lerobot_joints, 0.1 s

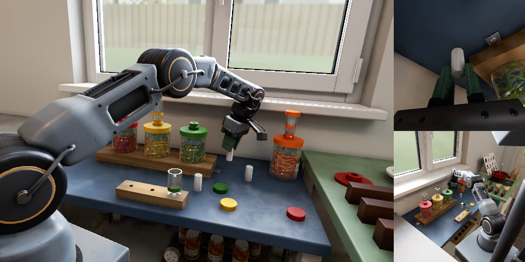R joints 19 55 52 16 76 -98, 647 -151 77, 6 27 -96, -96 27 1, 20. Torso joints 404. Base. Camera -116 -356 338, 88 38 -27, 41 -91 5
{"j1.pos": 19.2, "j2.pos": 54.8, "j3.pos": 51.8, "j4.pos": 16.3, "j5.pos": 75.6, "j6.pos": -98.2, "grip.pos": 21, "t1.pos": 403.9, "forward.pos": 0.0, "left.pos": 0.0, "turn_left.pos": 0.0}

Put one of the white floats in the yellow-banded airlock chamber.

{"j1.pos": 20.0, "j2.pos": 52.6, "j3.pos": 51.2, "j4.pos": 16.1, "j5.pos": 78.3, "j6.pos": -97.7, "grip.pos": 16, "t1.pos": 403.9, "forward.pos": 0.0, "left.pos": 0.0, "turn_left.pos": 0.0}
